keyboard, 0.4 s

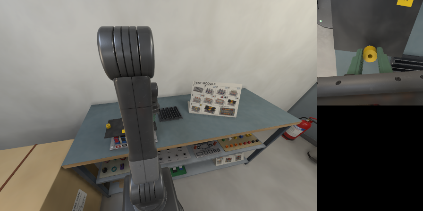R -40 518 523, 0 100 0, -41 0 91, 25. Base. Head -11 38. Camera 684, 0 62 79, 100 0 0

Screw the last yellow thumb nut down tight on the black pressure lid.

> f3 s1 x6
